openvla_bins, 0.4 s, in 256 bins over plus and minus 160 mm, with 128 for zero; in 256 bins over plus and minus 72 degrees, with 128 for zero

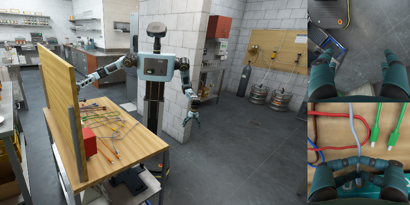R -643 97 1366, -10 93 35, 56 35 -75, 0, tips 19 -6 108, 19 7 109, -19 8 109, -19 -9 108. L 318 192 1406, -6 92 39, 100 8 -3, 112, tips 19 66 131, 19 -66 131, -19 -66 131, -19 66 131. Base. Camera 1540, 5 -92 -39

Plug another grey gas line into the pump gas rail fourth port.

131 129 131 128 128 128 0 128 128 128 128 128 128 128 128 128 128 128 128 127 128 127 128 128 128 255 128 128 128 128 128 128 128 128 128 128 128 128 128 128 128
